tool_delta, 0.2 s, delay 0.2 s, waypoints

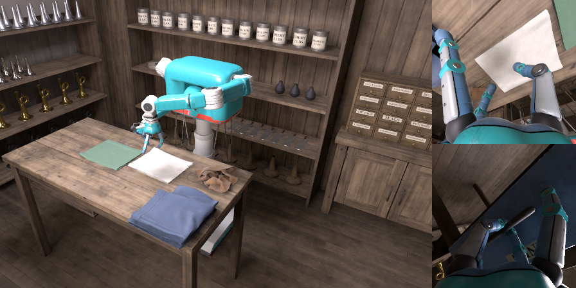R -531 1104 1870, -40 58 -71, -28 -82 -51, 0, tips 0 -1 121, 75 0 122, 0 3 123, -80 0 120. L -283 796 1351, 0 100 0, -94 0 33, 45, tips 0 29 123, 92 0 112, 0 -29 123, -96 0 108. Base. Camera 1774, 2 50 86, 100 -3 0

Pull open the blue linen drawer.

R500488480500500501501t500521483i500500500m500467468r501500501 L499499499500500500500t500500500i504500496m500500500r501500501 B500500499
